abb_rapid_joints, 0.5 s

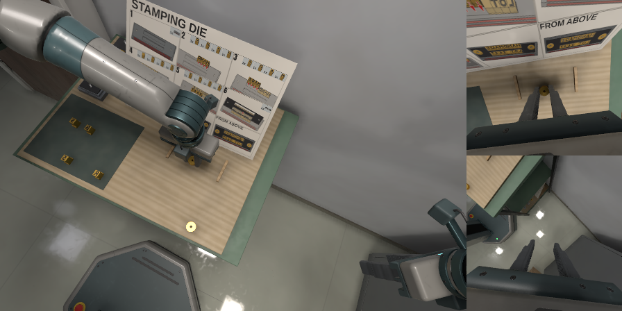R joints 99 74 -90 110 95 -97 -2, 511 -475 205, 0 1 -100, 61 -79 0, 50. L joints 95 12 -112 98 92 -68 87, 565 -8 37, 0 0 -100, 6 -100 0, 24. Torso joints 733. Base. Camera 381 -155 717, 35 7 -94, 46 -88 10
T_ROB_R: MoveAbsJ [99.1,74.3,-90.1,109.7,95.3,-96.8,-2.2], vmax, fine, tool0;
T_ROB_R: g_MoveTo 50.0;
T_ROB_L: MoveAbsJ [94.8,12.4,-112.4,97.7,91.7,-68.1,87.2], vmax, fine, tool0;
T_ROB_L: g_MoveTo 24.4;
Set_torso [732.7];
Set_base [0.0,0.0,0.0];

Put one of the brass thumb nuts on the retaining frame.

T_ROB_R: MoveAbsJ [99.3,74.3,-90.0,109.7,95.4,-97.0,-2.1], vmax, fine, tool0;
T_ROB_L: MoveAbsJ [100.2,20.6,-111.6,102.9,95.3,-70.4,97.7], vmax, fine, tool0;
T_ROB_L: g_MoveTo 0.0;
Set_torso [730.9];
